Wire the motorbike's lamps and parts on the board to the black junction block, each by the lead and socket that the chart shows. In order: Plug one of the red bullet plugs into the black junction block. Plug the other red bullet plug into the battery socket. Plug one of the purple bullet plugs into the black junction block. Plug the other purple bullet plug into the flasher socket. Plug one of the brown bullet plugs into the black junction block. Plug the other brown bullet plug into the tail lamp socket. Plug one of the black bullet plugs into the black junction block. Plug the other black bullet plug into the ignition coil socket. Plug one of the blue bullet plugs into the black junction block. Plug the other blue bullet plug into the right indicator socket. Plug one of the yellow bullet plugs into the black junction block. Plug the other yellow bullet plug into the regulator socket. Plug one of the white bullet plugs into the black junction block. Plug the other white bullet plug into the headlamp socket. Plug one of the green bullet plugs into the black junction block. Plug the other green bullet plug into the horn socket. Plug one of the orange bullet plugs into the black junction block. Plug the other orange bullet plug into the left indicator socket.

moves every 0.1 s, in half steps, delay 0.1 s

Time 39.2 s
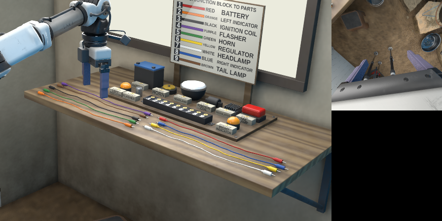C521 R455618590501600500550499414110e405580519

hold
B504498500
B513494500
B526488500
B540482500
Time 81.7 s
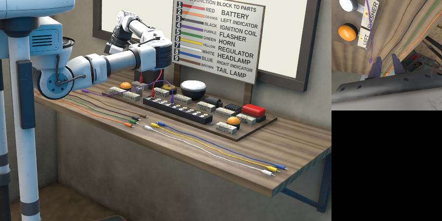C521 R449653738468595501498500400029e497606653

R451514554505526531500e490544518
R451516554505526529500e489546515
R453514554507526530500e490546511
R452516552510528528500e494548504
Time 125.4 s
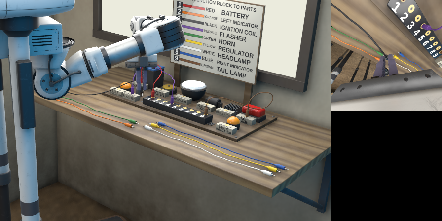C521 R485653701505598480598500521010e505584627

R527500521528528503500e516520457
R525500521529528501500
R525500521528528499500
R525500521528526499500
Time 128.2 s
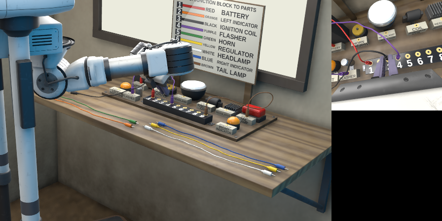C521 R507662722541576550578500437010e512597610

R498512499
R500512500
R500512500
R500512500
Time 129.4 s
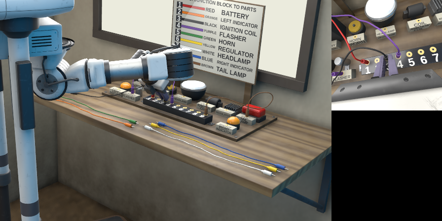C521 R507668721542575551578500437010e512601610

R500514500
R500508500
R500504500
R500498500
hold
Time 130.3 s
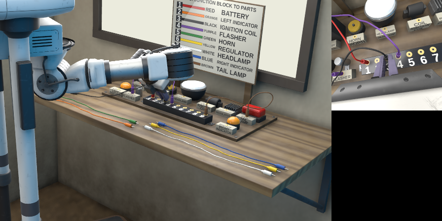C521 R507668722541576550578500437010e512601610

hold
hold
R500500500
R497496497
R492484491500502500500
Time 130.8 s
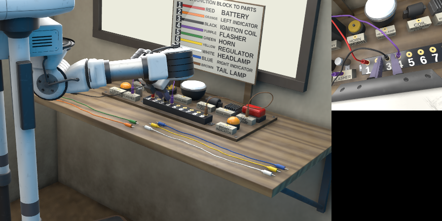C521 R507667721541576550578500437023e512601610

R481472481497504503500e496470492
R464458474494506506500
R449452475488512511500
R437460486482518517500
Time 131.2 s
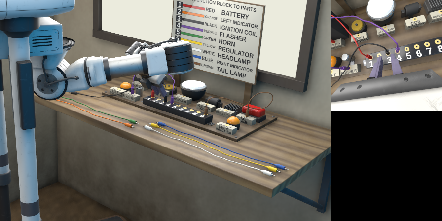C521 R502661717540579547576500435023e511596609

R429472498478520522500e485468560
R428478502477522524500
R428476502477522524500
R428476502479522527500
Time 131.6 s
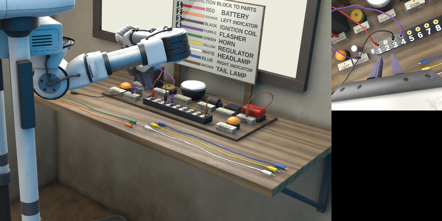C521 R488655716533590529565501424023e509590618

R429476504479522527500
R430480507481522527500e482496555
R432484509483522528505e481498553
R434488514484522529500
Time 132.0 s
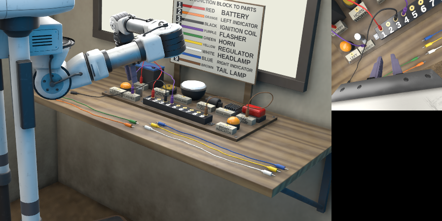C521 R474650718518598512552501415023e505589630

R434494521484522529500
R436498528486522529500
R439502533486522529500
R442508536488522532500
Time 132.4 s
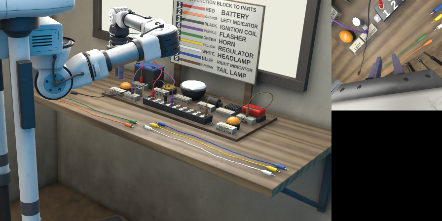C521 R461649722499600501538501408028e502592641

R441512540490522532500e481532546
R442514542492522531500
R442512542492522531500
R444512543494522532500
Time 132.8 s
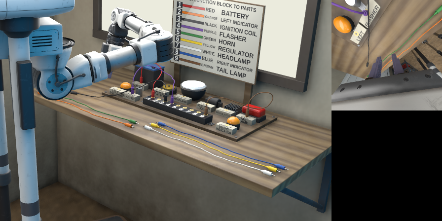C521 R449651730477597495523501403028e498599650

R444514543496522532500
R444514543498522533500
R444514543498524533500e490544518
R446514543498524531500e491540516
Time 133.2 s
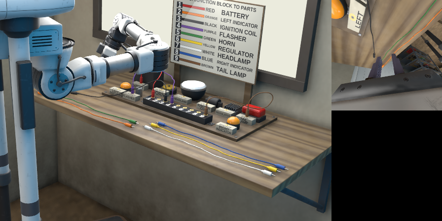C521 R438654739455589497507501400028e495609656

R444514543500522532500
R445516541502522532500
R447512542504522533500
R445522539504522533500
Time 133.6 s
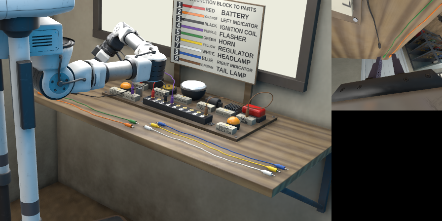C521 R427657748436577506491501400028e493618660

R448534536505522531500
R455552529505522529500e493572489
R464558520507518525500e495568484
R475552513505514518500
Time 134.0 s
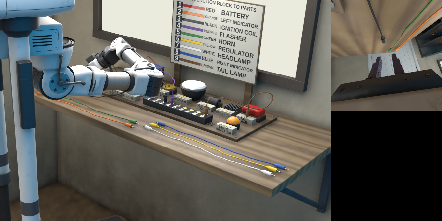C521 R416665755423561519476500403028e490632659

R485536508505508512500
R492518504503504505500
hold
hold
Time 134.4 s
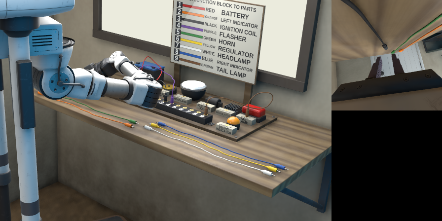C521 R414671756420555524471501404028e489641657

hold
R500510500500500500492
R500522500
R500528500
R500528500
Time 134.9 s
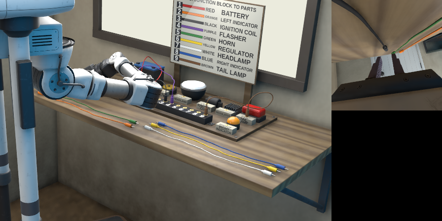C521 R414673756420555525471501404028e489642657

R501524498
R501518498
R500510500
R499506502
